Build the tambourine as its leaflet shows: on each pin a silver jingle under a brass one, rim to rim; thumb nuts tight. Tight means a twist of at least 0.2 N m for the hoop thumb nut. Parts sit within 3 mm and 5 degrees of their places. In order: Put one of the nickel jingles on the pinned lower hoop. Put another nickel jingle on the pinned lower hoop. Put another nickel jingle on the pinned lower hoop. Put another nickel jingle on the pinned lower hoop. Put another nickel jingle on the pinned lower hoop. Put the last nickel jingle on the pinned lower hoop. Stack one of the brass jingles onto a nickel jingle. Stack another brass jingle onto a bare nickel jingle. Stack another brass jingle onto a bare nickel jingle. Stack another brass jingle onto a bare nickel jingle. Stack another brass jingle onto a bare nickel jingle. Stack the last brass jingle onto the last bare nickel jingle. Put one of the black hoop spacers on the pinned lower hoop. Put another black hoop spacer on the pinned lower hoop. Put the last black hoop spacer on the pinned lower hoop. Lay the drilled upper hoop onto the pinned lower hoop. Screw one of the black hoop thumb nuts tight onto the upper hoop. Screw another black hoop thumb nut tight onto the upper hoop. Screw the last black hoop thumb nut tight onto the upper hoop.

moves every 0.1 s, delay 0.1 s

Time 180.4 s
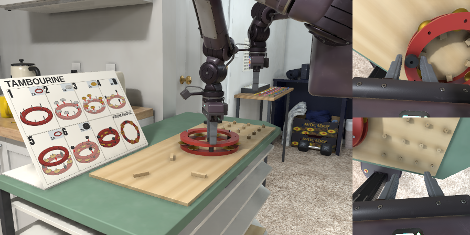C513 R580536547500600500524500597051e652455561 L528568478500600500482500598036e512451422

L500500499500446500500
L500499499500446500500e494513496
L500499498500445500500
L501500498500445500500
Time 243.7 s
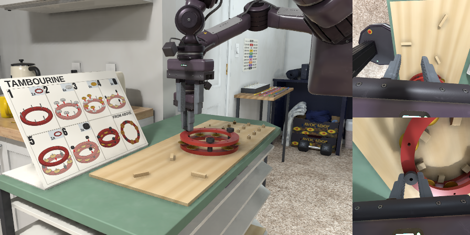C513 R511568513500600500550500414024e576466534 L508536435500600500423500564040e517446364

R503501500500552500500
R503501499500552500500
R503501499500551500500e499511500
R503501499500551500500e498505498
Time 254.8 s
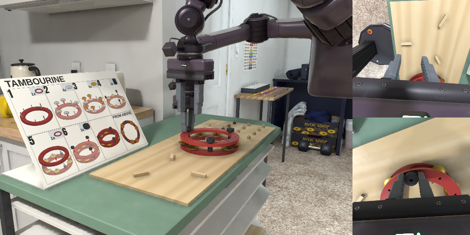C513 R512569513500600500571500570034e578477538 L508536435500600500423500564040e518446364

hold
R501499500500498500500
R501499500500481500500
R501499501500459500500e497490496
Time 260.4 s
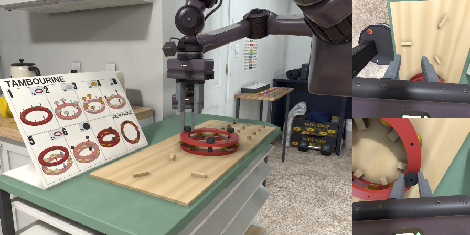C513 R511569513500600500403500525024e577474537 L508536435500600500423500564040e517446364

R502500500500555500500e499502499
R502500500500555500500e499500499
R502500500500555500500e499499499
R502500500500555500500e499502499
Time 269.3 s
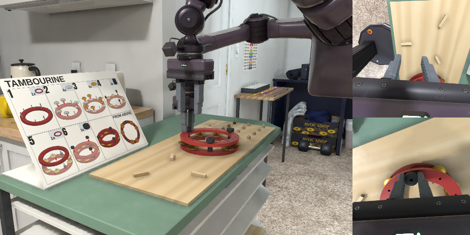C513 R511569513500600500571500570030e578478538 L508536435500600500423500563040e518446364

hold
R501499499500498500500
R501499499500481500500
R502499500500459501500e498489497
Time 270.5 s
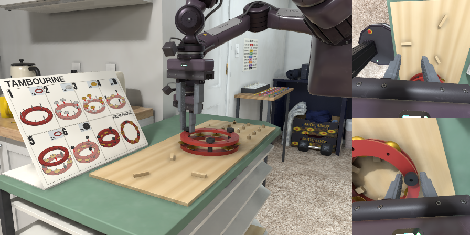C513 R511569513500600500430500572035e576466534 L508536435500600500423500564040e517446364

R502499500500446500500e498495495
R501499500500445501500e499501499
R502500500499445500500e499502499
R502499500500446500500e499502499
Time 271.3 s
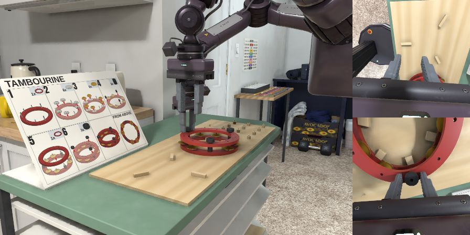C513 R511569513500600500436500423035e575463532 L508536435500600500423500564040e517446364

R501499500500445500500e499500498
R502500500500445500500e499500498
R502499501500445500500e499502499
R501499501499446500500e499504500
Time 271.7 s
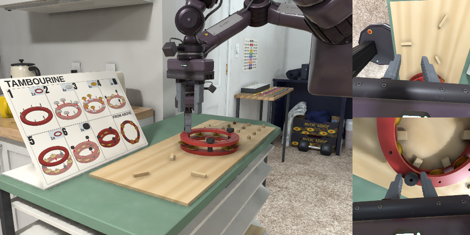C513 R511569513500600500514500401035e575462531 L508536435500600500423500564040e517446364

R501499500499446500500e499504500
R502500500500445500500e499502499
R502500500500445501500e498499497
R501499500500447500500e499500498
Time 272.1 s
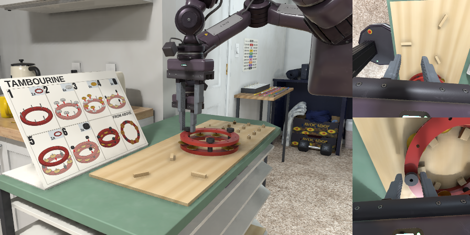C513 R511569513500600500583500444035e575463532 L508536435500600500423500564040e517446364

R502499500500464500500
R502499500500486500500
hold
R501499500500500500481
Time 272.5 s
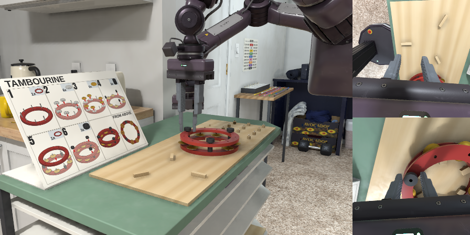C513 R512569513500600500600500494035e575462531 L508536435500600500423500564040e517446364

hold
hold
hold
hold
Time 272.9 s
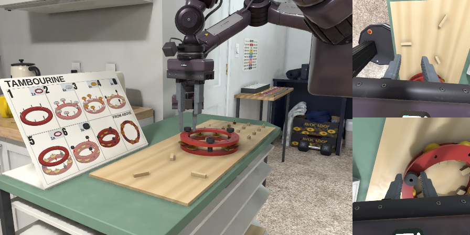C513 R511569513500600500600500494031e575462531 L508536435500600500423500564040e517446364

hold
R502499501500502500500
R502499501500518500500
R502499500500539501500
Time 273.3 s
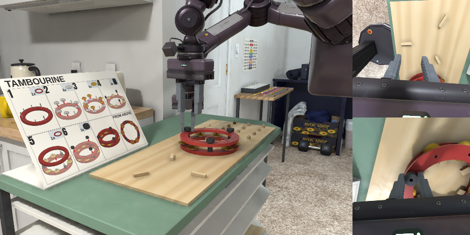C513 R511569513500600500600500493025e575462531 L508536435500600500423500564040e517446364

R501499500500551501500
R502499500500553500500
R502499500500553500500
R501500500500553500500
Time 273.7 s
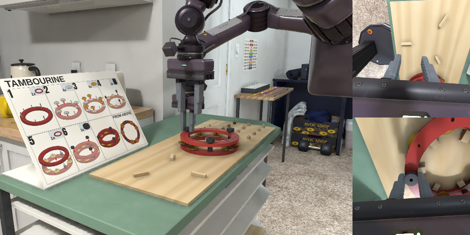C513 R511569513500600500573500431025e576468535 L508536435500600500423500564040e517446364

R501499500500553500500
R501499500500553501500
R502500500500553501500e501506502
R502499501500553500500e499501499
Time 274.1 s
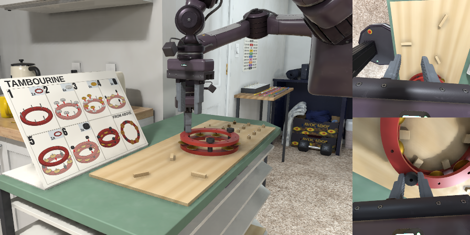C513 R511569513500600500500500400025e577474537 L508536435500600500423500564040e517446364

R502499501500553500500e498500497
R502500500500553500500e498500498
R502499500500553500500e499503499
R502500500500553500500e499501499
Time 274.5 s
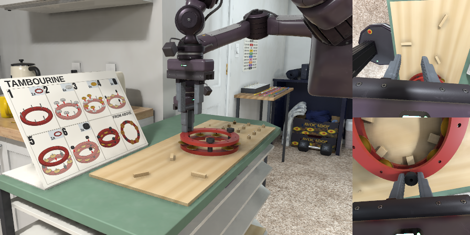C513 R511569513500600500428500431024e577474537 L508536435500600500423500564040e517446364

R502499500500553500500e498500497
R502499500500551500500e498501498
R502499500500535500500
R501499500500514500500
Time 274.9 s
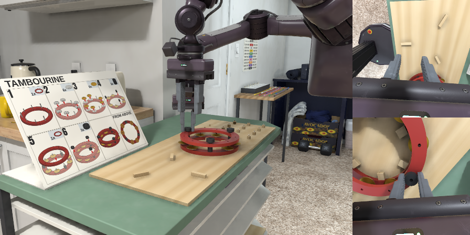C513 R511569513500600500400500504024e577474537 L508536435500600500423500564040e517446364

R501499500
hold
hold
hold
R501499500500523500500e499497499
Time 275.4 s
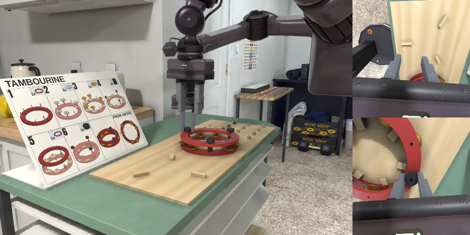C513 R511569513500600500401500516024e577475537 L508536435500600500423500564040e517446364

R501499500500546500500e498497497
R501499500500554500500e499500499
R501499500500555500500e499500499
R502499500500556500500e499501499
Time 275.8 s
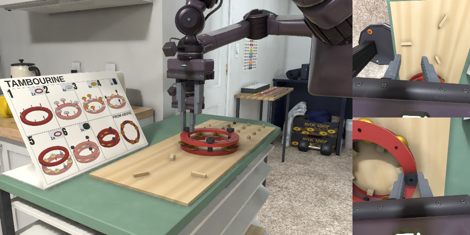C513 R511569513500600500424500565024e577474537 L508536435500600500423500564040e518446364

R502500500500552500500e499501499
R502500500500533500500
R503499499500512500500
hold
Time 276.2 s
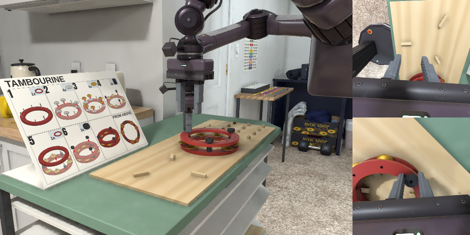C513 R511569514500600501483499598026e577474537 L508536435500600500423500564040e518446364

hold
R502499500500500500500
hold
hold
hold
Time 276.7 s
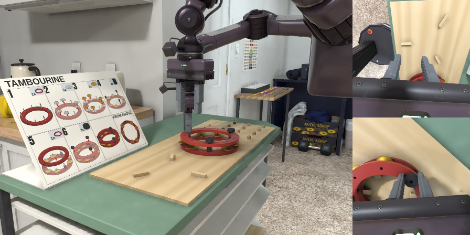C513 R511569514500600501485499599025e577474537 L508536435500600500423500564040e518446364

hold
hold
hold
hold
R502499500500500500514
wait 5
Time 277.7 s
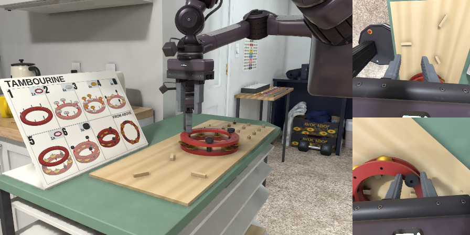C513 R511569514500600501485499599039e577474537 L508536435500600500423500564040e518446364

hold
R502495500
R502487499
R502474499e502480499
R502460500499500500500e503464495
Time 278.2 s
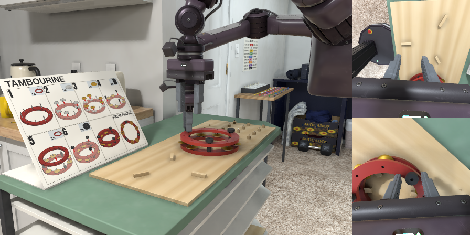C513 R511567513500600501485499599039e577473537 L508536435500600500423500564040e518446364

R502451500e505460493
R502449499500500500540e506462491
R507451503e510465495
R515457507500502500500e516467500
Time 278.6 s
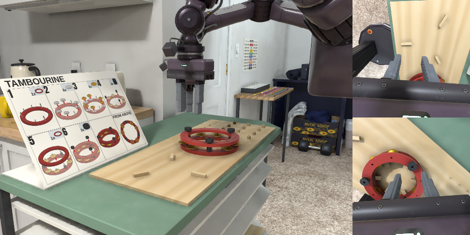C513 R511547513500600500485500599039e580456535 L508536435500600500423500564040e518446364

R527471513500504500500e524476512
R540488520500506500500e531489525
R547498523499508500500e536498531
R548501524499508500500e538501530
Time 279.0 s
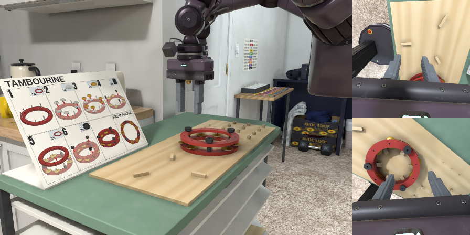C513 R522534518500600501491499600074e592445541 L508536435500600500423500564040e517446364

R547501523500507499500
R547501522500507499500
R547501522500508500500e543499518
R547500523500508500500e545496513
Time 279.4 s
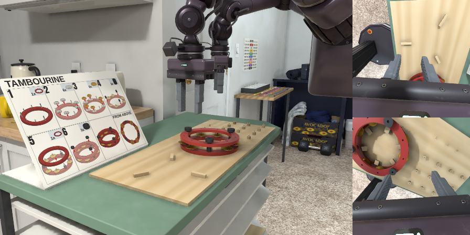C513 R543535528500600500502500600079e611446554 L508536435500600500423500564040e517446364

R547500523500508499500e545502512
R547501523500508499500e546510512
R546501522500507500500e547514510
R545500521500507500500
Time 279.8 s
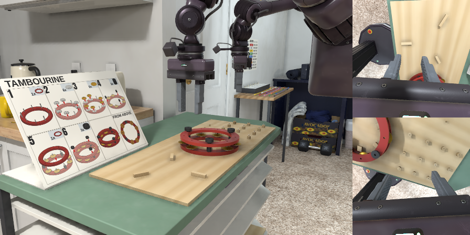C513 R563535538500600500515500599079e633447560 L508536435500600500423500564040e517446364

R537500518500506499500
R526500512501504499500
R514500506501502499500
hold
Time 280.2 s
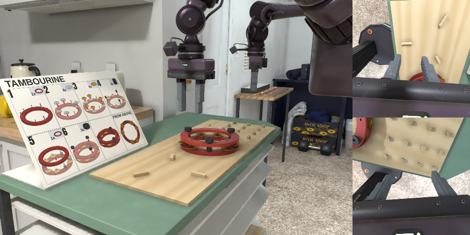C513 R579536546499600500523500597079e650455562 L509536435500600500423500564040e517446364

hold
hold
hold
hold
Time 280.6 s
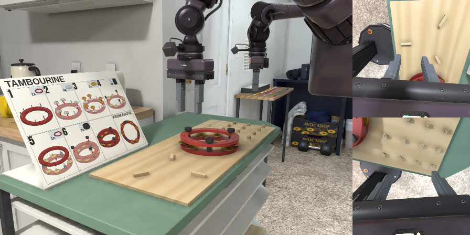C513 R580536547500600500524500597079e651456562 L508536435500600500423500564040e517446364

hold
hold
hold
hold
